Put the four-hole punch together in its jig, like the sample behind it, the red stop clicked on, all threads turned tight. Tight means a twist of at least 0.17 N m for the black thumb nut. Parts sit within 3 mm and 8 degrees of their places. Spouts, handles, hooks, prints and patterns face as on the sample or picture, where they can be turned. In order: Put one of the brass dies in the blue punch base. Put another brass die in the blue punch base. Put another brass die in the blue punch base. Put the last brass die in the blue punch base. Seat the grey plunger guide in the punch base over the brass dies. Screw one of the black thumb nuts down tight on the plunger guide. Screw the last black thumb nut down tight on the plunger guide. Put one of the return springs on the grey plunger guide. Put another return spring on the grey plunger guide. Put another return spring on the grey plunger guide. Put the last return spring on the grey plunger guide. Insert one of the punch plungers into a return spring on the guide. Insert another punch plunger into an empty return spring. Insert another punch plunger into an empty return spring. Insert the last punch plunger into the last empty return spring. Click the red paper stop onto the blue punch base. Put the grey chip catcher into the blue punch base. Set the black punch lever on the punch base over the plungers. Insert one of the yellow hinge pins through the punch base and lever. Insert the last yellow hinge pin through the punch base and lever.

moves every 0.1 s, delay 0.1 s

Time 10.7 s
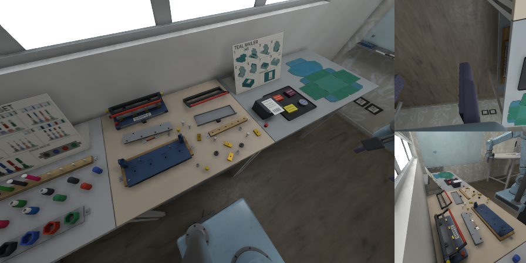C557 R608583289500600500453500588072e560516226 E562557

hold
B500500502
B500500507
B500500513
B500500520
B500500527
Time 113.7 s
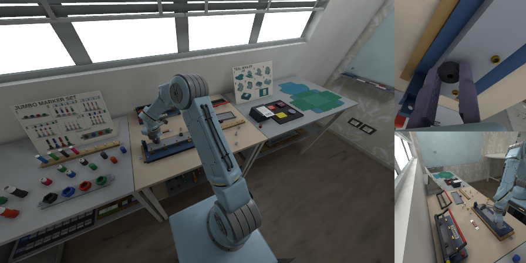C545 R439653378500600500594500467023e491550344 E477546

R497500497500550500500
R496500497500554500500
R495500498501555500500
R495500500501555500500
R494500501500555500500
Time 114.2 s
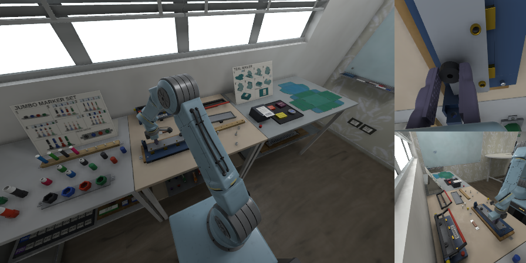C545 R436653376500600500520500402023e482548335 E477546

R495500502501555500500e480502484
R495500503501555500500e479503484
R495500504501555500500
R496500505501555500500
R497500506501555500500
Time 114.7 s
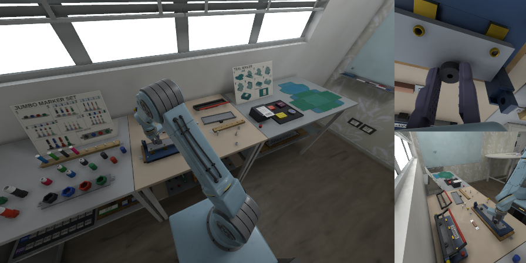C545 R434653377500600500432500426023e473549329 E477546

R498500506501555500500
R500500507501555500500
R501500507501554500500
R502500506501555500500
R503500506501555500500
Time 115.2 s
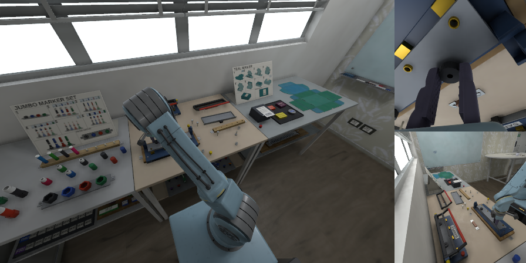C545 R433653379500600499403500523023e464553323 E477546

R504500505500555500500
R505500504500554500500
R505500503500554500500e482513486
R506500502500555500500e481514485
R506500501500555500500e483513487
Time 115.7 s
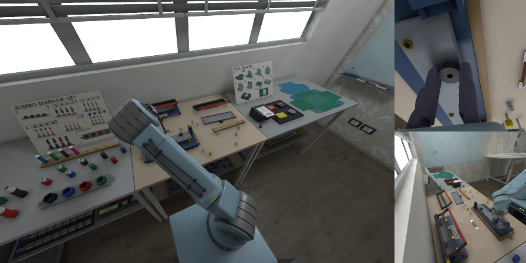C545 R435653382500600499481501598023e454560315 E477546

R506500500500555500500
R506500499500554500500
R505500498500553500500
R504500497500544500500
R502500498500532500500
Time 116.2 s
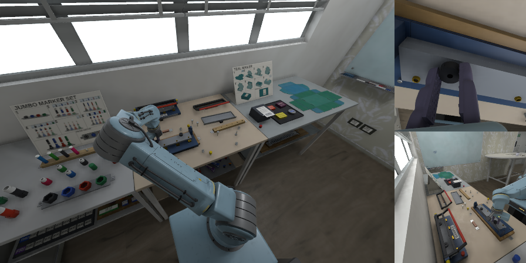C545 R438654381499600499569501573023e446566309 E477546

R501500499500518500500
hold
hold
R500500500500500500510
hold
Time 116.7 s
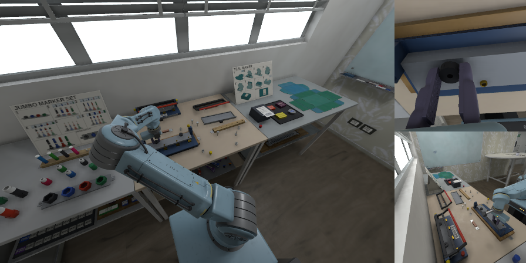C545 R438654380499600500588501548023e444569307 E477546

hold
R500500500500499500500
R500500500500497500500
R501500502500487500500
R501500504500474500500
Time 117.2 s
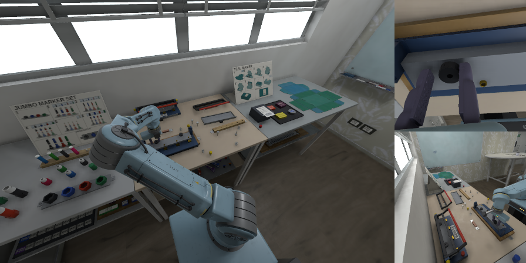C545 R438653381499600500586501552033e445568307 E477546

R499500505500460500500
R495500504500450499500
R494500503500446499500
R493500501500445500500
R493500500499444500500
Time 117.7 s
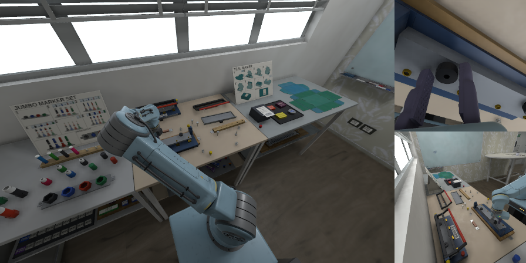C545 R437654382500600500527500596033e451562313 E477546

R493500499499445500500
R494500498500445500500
R495499496500445500500
R496500495500445499500
R496500495500445499500
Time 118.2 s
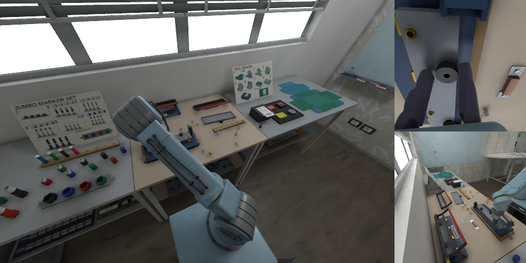C545 R433653381500600499429501571033e460556321 E477546

R497500493500446500500e513492507
R499500493500445500500e514492508
R501500493500445500500e515492509
R503500494499445500500
R504500494500445499500
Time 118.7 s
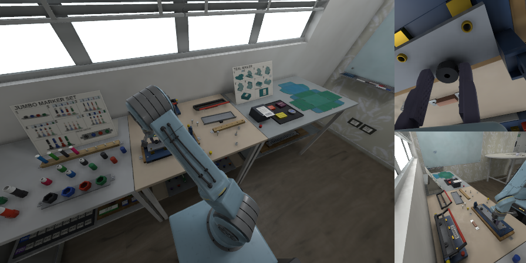C545 R432653378500600500404500473033e468551325 E477546

R504500495500445500500
R505500496500445500500
R507500498500446500500
R506499498500445500500
R507499499500445500500
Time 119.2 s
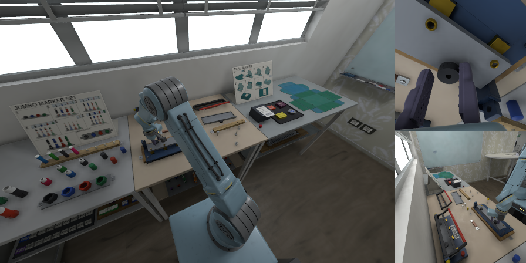C545 R435653376500600501477501403033e478548332 E477546

R507500501500446500500
R506501503500445500500
R505501504500445500500
R504500505500447500500
R502500505499456500500
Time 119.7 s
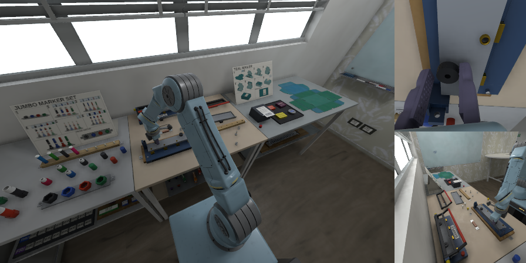C545 R438653377499600501573501432033e488548340 E477546

R500500504499467500481
R500500503500482500500
hold
hold
R500500500500500500500
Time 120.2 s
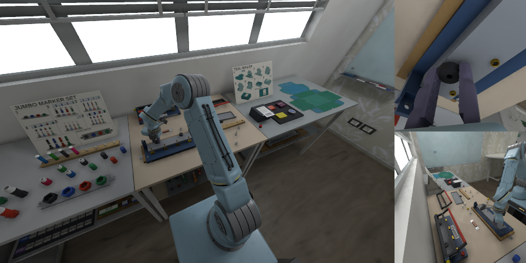C545 R439653378499600500597501477024e493550345 E477546

hold
R500500499500502500500
R499500499500513500500
R499500497500527500500
R498500497500540500500
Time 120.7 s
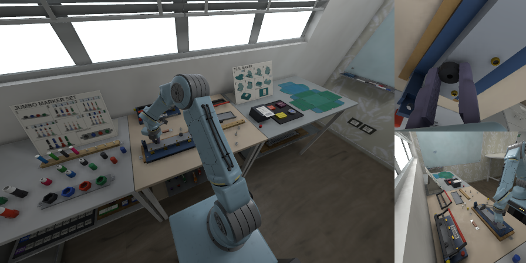C545 R439653378499600500595501469023e492550344 E477546

R496500496500550500500e482495483
R495500497500555500500
R495500498500555500500
R494500499500555500500
R494500500500555500500
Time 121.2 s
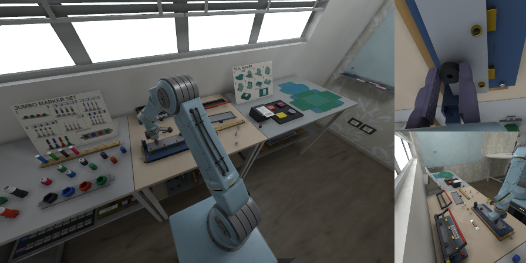C545 R437653376500600500532500405023e483548337 E477546

R494500502500556500500
R494500503500556500500
R495500504500555500500
R496500505500555500500
R497500506500555500500
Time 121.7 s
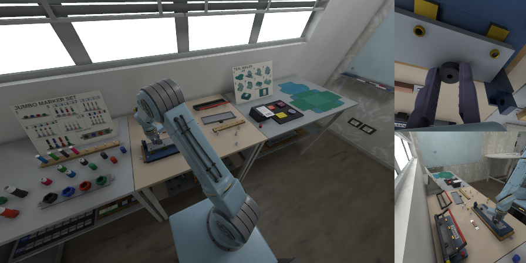C545 R434653377500600500433500425023e474549329 E477546

R498500507500555500500
R499500507500555500500
R501500507500556500500
R502500507500556500500
R503500506500555500500e482510487
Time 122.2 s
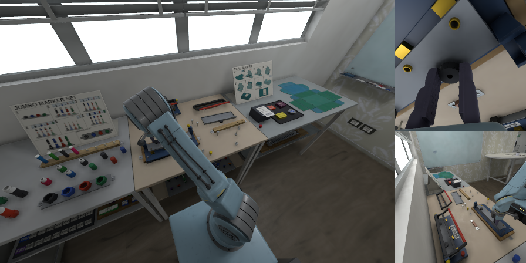C545 R433653379500600499402501522023e465553323 E477546

R504500505500555500500
R505500505500555500500
R506500503501555500500
R506500502501555500500
R506500501501555500500
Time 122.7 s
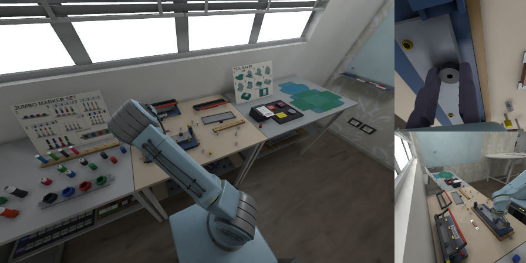C545 R435653381500600499471501596023e456558317 E477546

R506500500501555500500
R506500498501555500500
R505500497501554500500
R504500497501544500500
R502500497501533500500
